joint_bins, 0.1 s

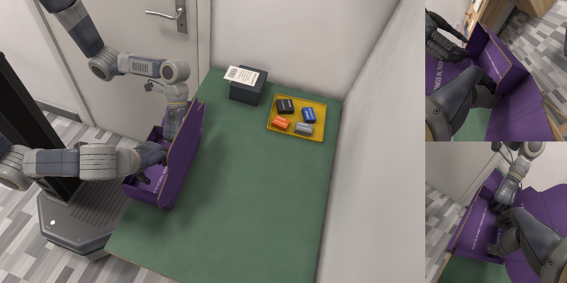R joints -2 30 -3 86 38 -96 -71, 504 -67 913, 16 1 -99, 12 99 3, 50, tips 15 14 125, 21 79 125, 4 79 125, -13 80 122, -28 82 109. L joints 7 23 -15 81 36 -83 -85, 513 88 840, 30 9 -95, -2 100 8, 0, tips 15 -37 124, 21 -50 125, 4 -49 125, -12 -49 120, -27 -48 108. Torso joints 621. Base. Camera 778 -391 1605, -19 56 -81, 94 35 2

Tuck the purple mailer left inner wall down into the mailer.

128 127 127 120 128 133 121 133 128 128 128 128 128 128 128 128 128 128 128 128 128 128 128 128 128 128 128 128 128 128 0 128 128 128 128 128 128 128 128 128 128 128 128 128 128 128 128 128 128 128
